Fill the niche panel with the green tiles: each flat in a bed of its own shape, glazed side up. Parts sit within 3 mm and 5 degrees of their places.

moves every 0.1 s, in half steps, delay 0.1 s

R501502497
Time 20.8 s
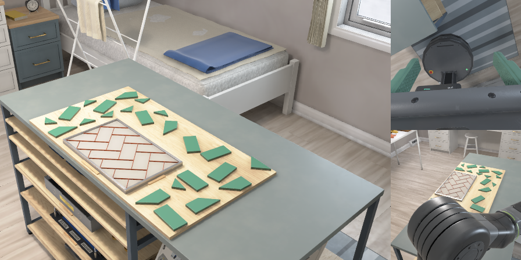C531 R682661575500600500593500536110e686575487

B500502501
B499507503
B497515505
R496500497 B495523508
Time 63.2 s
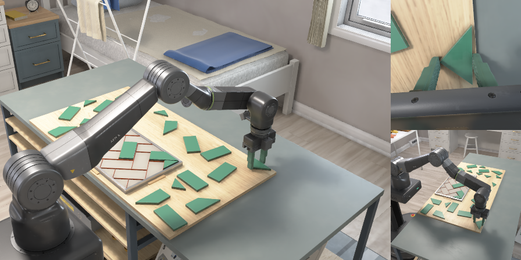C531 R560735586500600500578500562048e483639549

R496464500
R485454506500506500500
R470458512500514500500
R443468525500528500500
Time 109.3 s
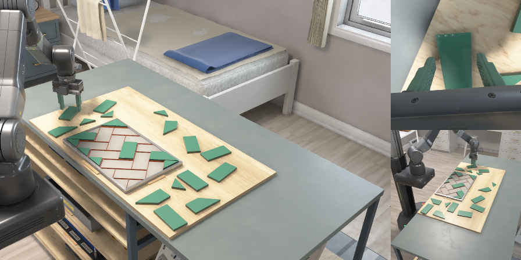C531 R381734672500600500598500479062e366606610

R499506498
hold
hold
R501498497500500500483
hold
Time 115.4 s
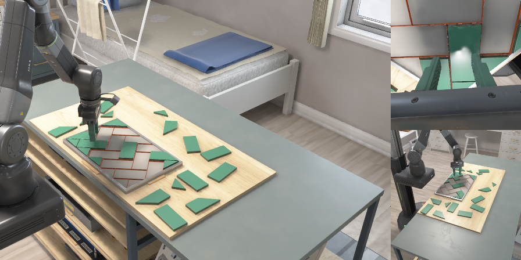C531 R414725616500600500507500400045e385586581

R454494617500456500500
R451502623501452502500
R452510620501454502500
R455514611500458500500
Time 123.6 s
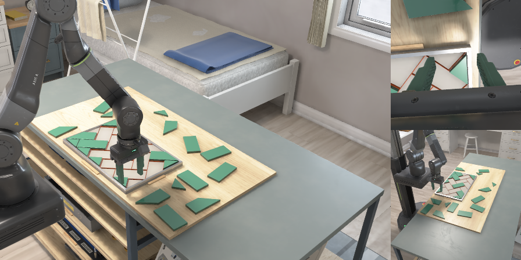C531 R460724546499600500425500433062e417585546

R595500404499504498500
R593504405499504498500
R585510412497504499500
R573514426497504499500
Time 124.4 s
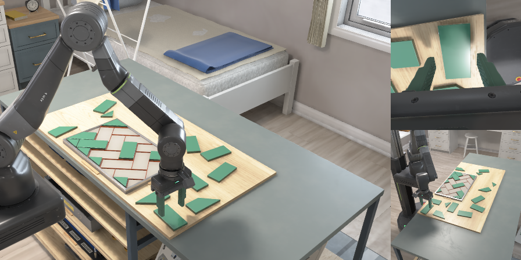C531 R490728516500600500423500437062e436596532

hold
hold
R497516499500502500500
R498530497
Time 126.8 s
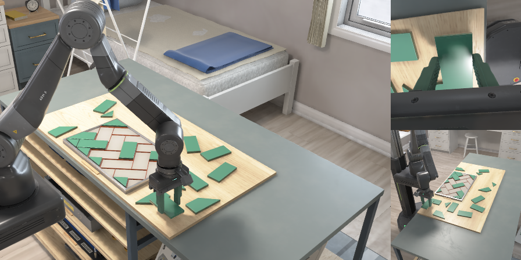C531 R485726522500600500427500432049e430592537

R421496603500468500500
R417498608500466500500
R416498606503466501500
R415498609503466501500
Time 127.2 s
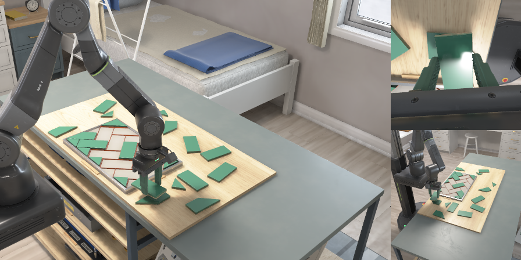C531 R469725544500600499445500417049e419587548

R415498609501466502500
R415498609501466502500
R417498608501466502500
R417500608503466501500
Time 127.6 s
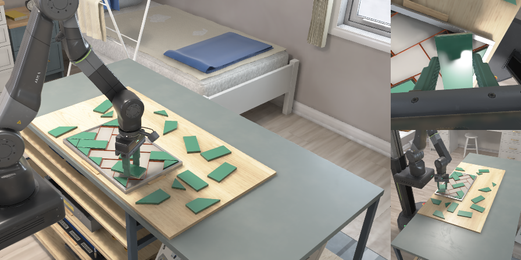C531 R451725567500600499467499406049e408584560

R419502607503466501500
R428506595501470502500
R439508579501476502500
R458510554503484501500
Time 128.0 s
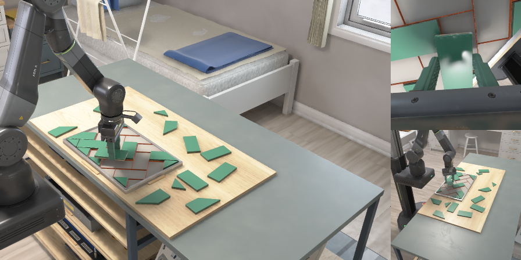C531 R437726586500600499487499401049e400584568

R475508533502490499500
R490504515
hold
R500498500501500502500
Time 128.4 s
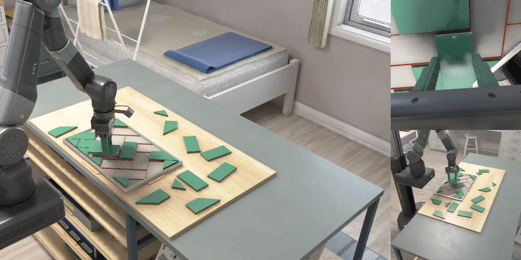C531 R431727594501600500496500400049e397585574

hold
hold
R499512498
R497524499
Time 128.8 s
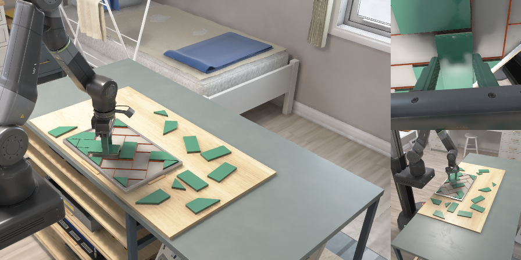C531 R431728594500600500496500400049e397585574

R497524499
R499514498
hold
R500502500500500500510
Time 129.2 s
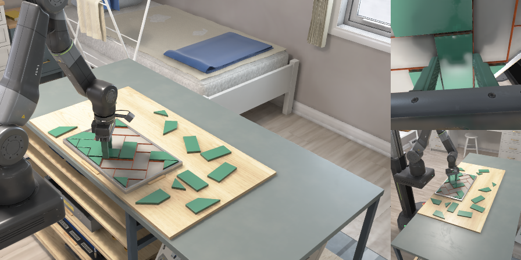C531 R430732594500600500496500400049e400588578

R500500500500500500505
hold
hold
hold
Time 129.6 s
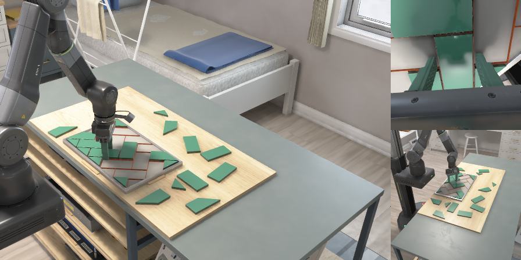C531 R431732594500600500496500400054e400588578

hold
hold
hold
R499498498
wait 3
R499486498
R502472499500498500508
R513466502500490500500
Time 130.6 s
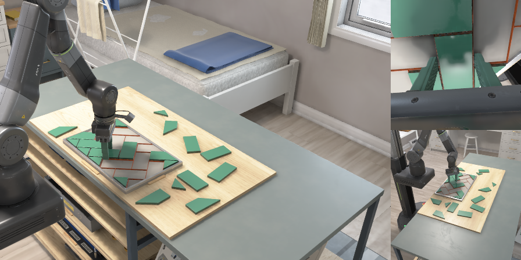C531 R431730594500600500496500400054e398586575

R528468509500480500500
R555476519500460500500
R580484530500444500500
R597492536500432500500
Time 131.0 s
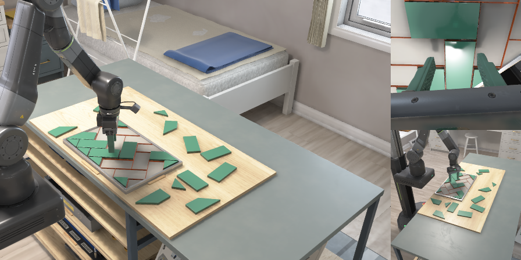C531 R439724597500600500518500402062e401586573

R603496538499426498500
R605500539499424498500
R605500539502424499500
R605500539502424499500
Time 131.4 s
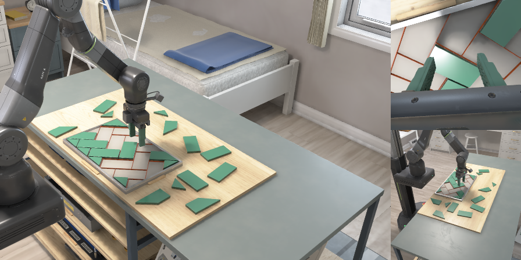C531 R461724606500600500566500425062e413594578

R605498539501424497500
R605500539499424498500
R605504539500426500500
R598510538502430499500
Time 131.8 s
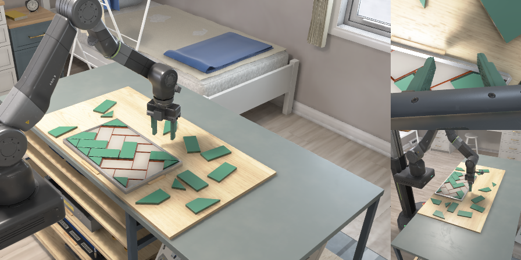C531 R481724613500600500594500465062e422601581

R588514532502436499500
R564512523501452497500
R540510514501470497500
R516504507
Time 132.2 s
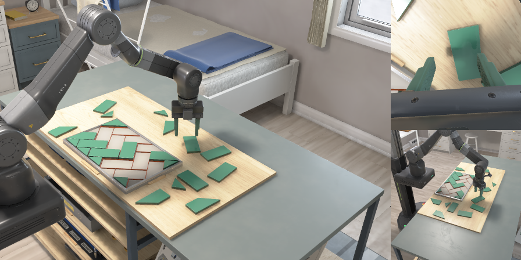C531 R501727620500600500599500512062e434615586

R504502502500496500500
hold
hold
R500514496
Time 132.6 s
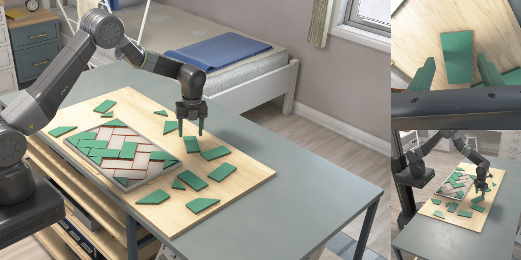C531 R502728621500600500599500516062e435616587

R503530494500498500500
R503536494
R501526497
R499514498
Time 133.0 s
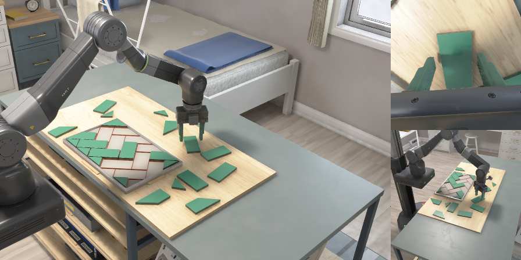C531 R503734620499600500599501517062e437619588

R499506498
R500502500
hold
R497498499502500499482
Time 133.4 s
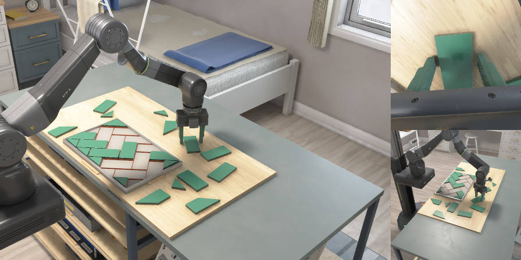C531 R503735620499600500599501517062e438620588

hold
hold
hold
hold
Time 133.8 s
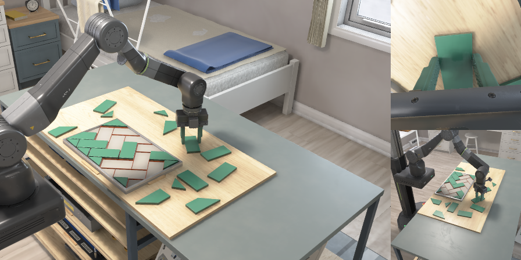C531 R503735620500600501599500517049e437619588

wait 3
R500482500
R497466499
R486454499
R470456496499502498500
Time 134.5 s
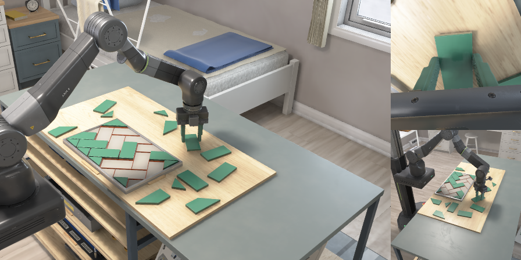C531 R503731620500600501599500517049e435616586

R445466497498504501500
R419478496498508501500
R392488493500510500500
R371494493500510500500
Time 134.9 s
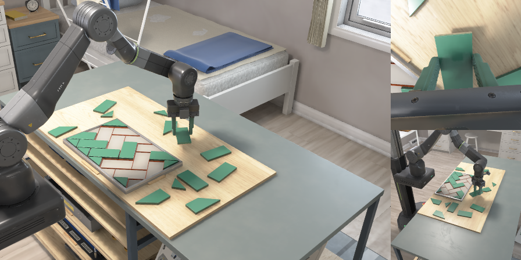C531 R490725619500600500599500512049e425605585

R364498493500512500500
R363500491500512500500
R363500491501512502500
R369500493499512503500
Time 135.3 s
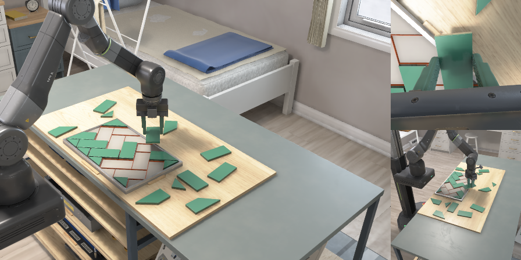C531 R465725618501600500600499505049e413597584

R385504492499510503500
R406508494500508500500
R435510496
R460506495501502502500
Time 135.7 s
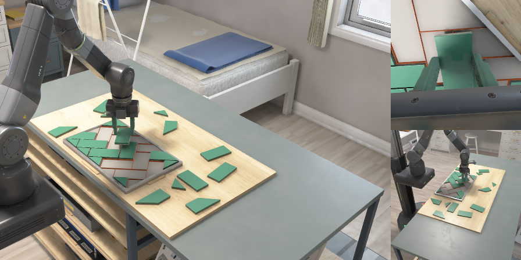C531 R438726617501600500600499497049e398591584

R482504497499502503500
R495500499
R499498498500500500500
R499498498
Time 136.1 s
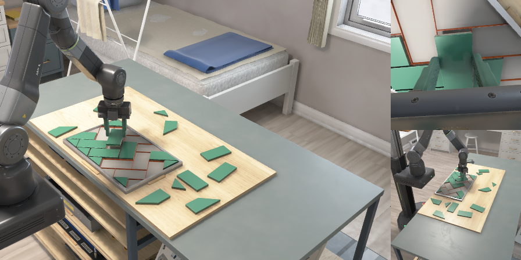C531 R435727616500600500600500496049e398590584

hold
R499500498
R499512498
R499522498
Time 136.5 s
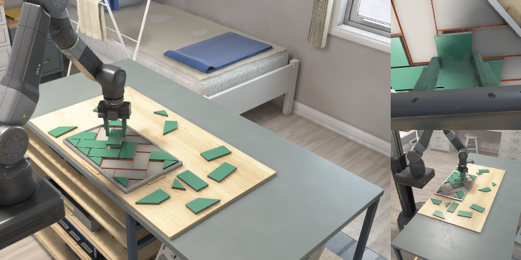C531 R435728616500600500600500496049e398591585

R499522498
R499512498
R499506498
R499502498500500500510
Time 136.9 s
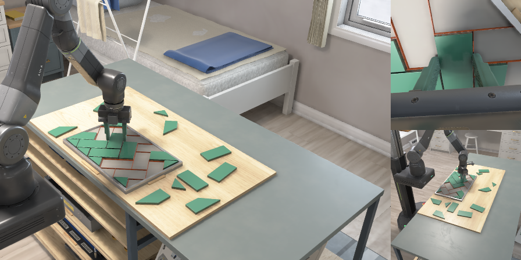C531 R435732616500600500600500496049e399593587

R499500498500500500505
hold
hold
hold
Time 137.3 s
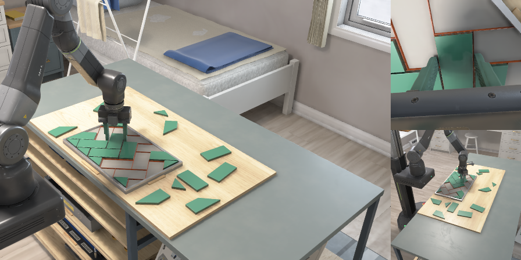C531 R435732616500600500600500496054e400593587

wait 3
R499486498
R498472501500500500507
R495464512500502500500
R490468531500506500500
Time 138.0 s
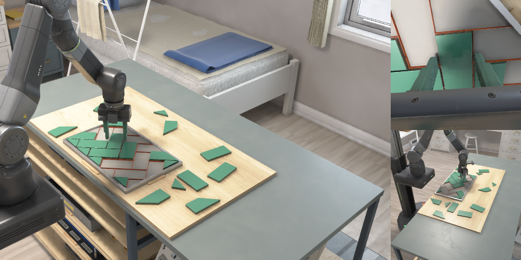C531 R435729617500600500600500496054e397591585

R481476564500510500500
R473484589500512500500
R465492612500516500500
R462496623502518499500
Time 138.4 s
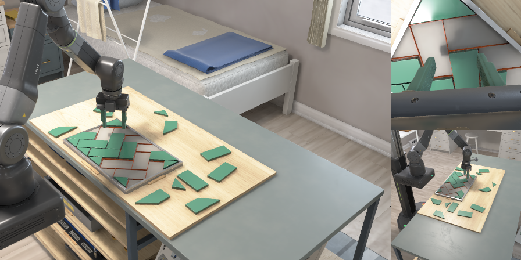C531 R431724632500600500599500488061e393593591

R461500629502518499500
R461500629501518502500
R461500629501520502500
R463502628502520499500
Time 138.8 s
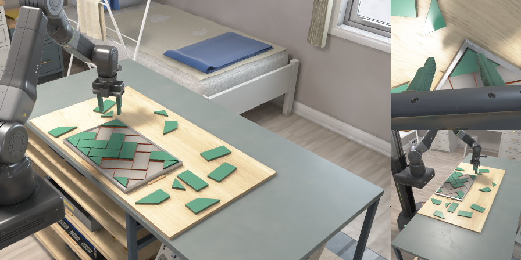C531 R422724660500600499597500474061e388603604

R466508617502516499500
R470514600503514501500
R479514572501510502500
R488510544501506502500
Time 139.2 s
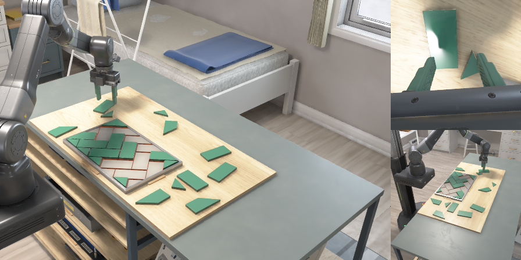C531 R416726682500600499593499464061e385612614

R495506519
R498500504502502499500
hold
hold
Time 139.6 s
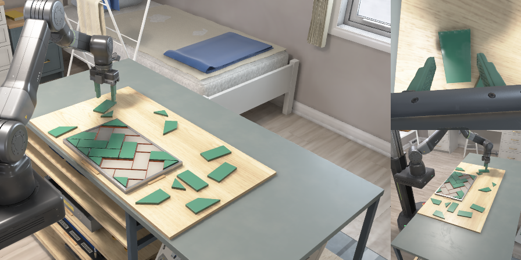C531 R414728688500600500592500461061e384617618

hold
hold
R502498496
hold
hold
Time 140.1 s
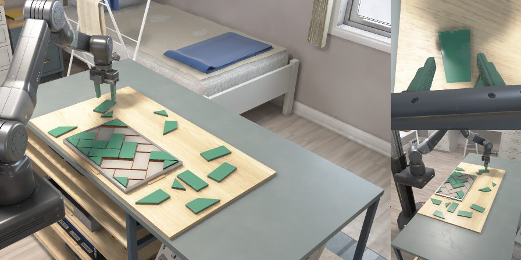C531 R414728688500600500592500461061e384617617

hold
R500514496
R500530496
R501534497
R500524500
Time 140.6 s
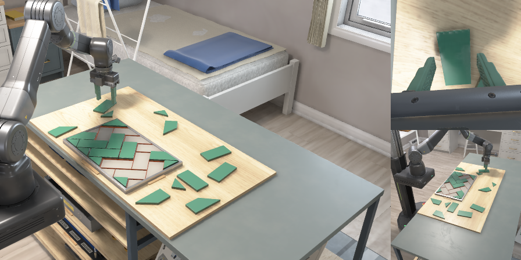C531 R414732688500600500592500461061e385619619

R499514498
R499506498
hold
hold
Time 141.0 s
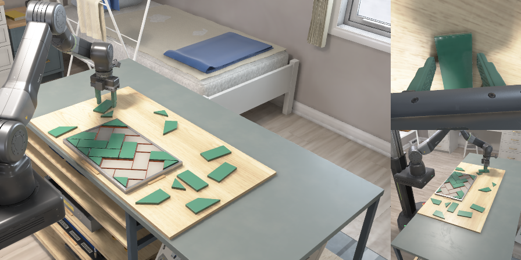C531 R414735688500600500592500461061e385620620

R501498497500500500483
hold
hold
hold
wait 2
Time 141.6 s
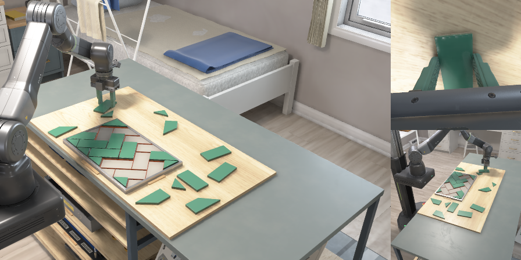C531 R415735688500600499592500461049e385620620

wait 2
R499480498
R500464496
R502454483503496501500
R505458465500494500500
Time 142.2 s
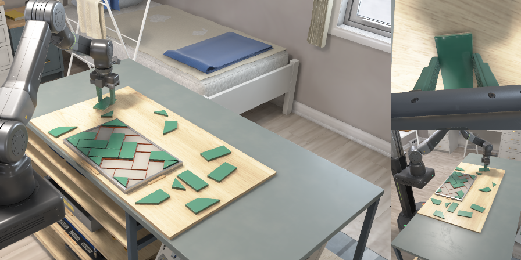C531 R414731687500600500592500461049e384618619

R509466435500490500500
R512478408500484500500
R515488383500478500500
R517494370498476501500
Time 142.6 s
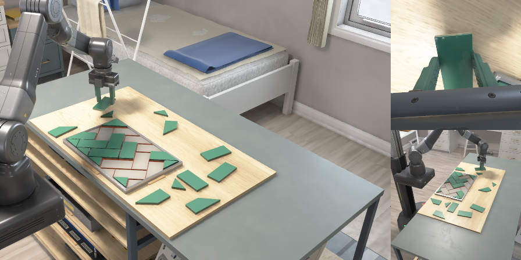C531 R417725669500600501596500473049e386604607

R519500364498476501500
R520502366500478500500
R516504375499480498500
R513506394499482498500
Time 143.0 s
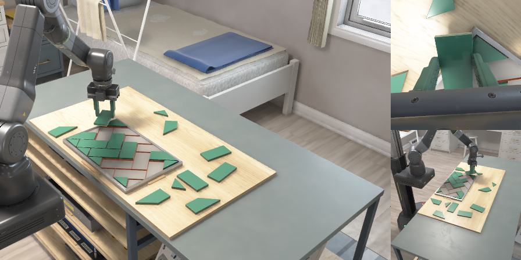C531 R421725644500600501599500487049e388596597

R508508426497486499500
R506508455498492501500
R503504477
R499500491500498500500
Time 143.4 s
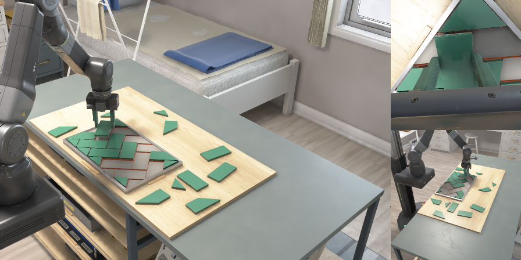C531 R422727630500600500600500496049e390592590

hold
hold
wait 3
R500498500
hold
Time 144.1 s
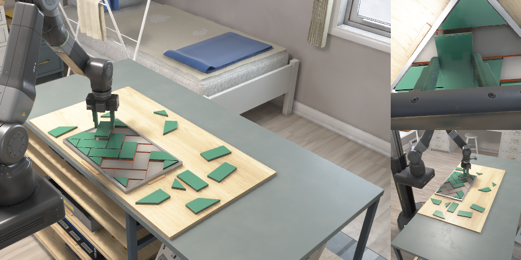C531 R422727630500600500600500496049e390592590

R499498498
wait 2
R499512498
R499524498
R499522498
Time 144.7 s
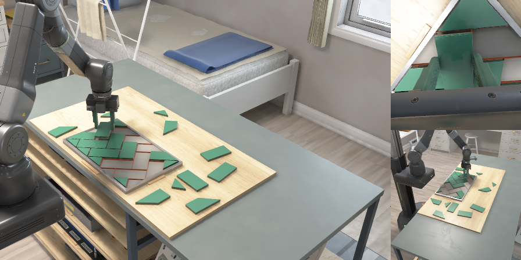C531 R422730630500600500600500496049e391593592

R499512498
R498506497
R498502497500500500510
R499500498500500500505
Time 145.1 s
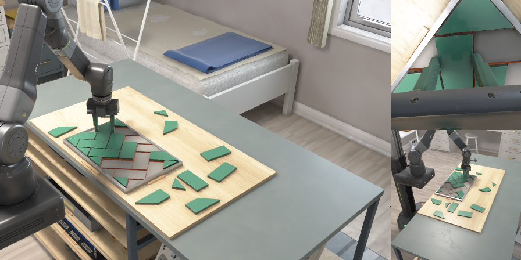C531 R422732630500600500600500496049e391595593

hold
hold
hold
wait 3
R500484496
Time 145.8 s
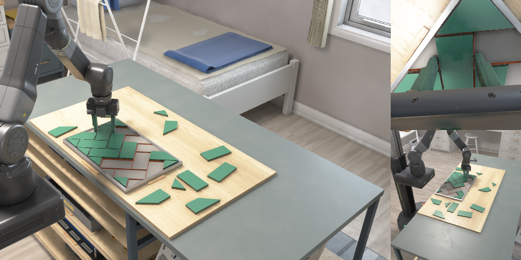C531 R422732630500600500600500496054e391595594

R499470498500502500491
R499464510500506500500
R498468524500514500500
R497476548500528500500
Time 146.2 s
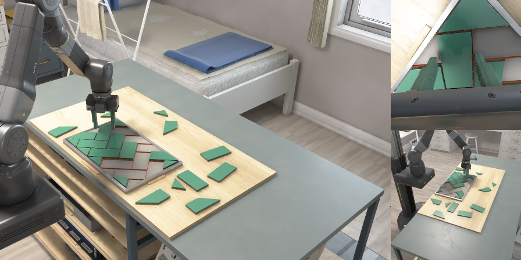C531 R422727632500600500600500493054e389592590

R498484573500540500500
R497494599500554500500
R495502611502562499500
R495510604502558499500
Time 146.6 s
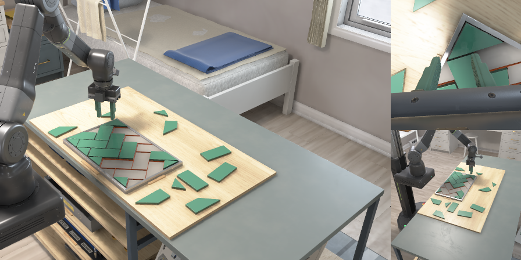C531 R422724649500600499592500461045e388598599

R496512585502548499500
R496512558501534502500
R498510533503520501500
R499506514502510499500
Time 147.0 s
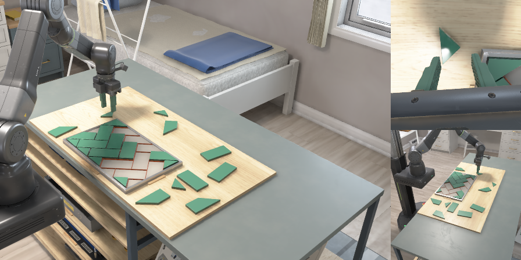C531 R421727666500600499575500434045e388605607

hold
hold
hold
hold
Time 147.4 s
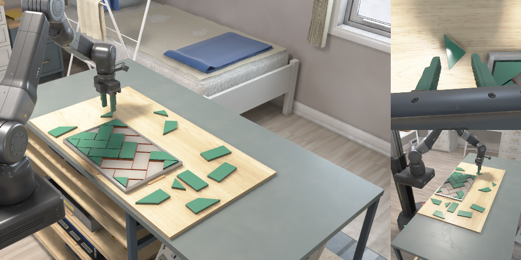C531 R421728667500600500573500432045e388606608

R501514497
R501530497
R501532497
R501520497
R501512497
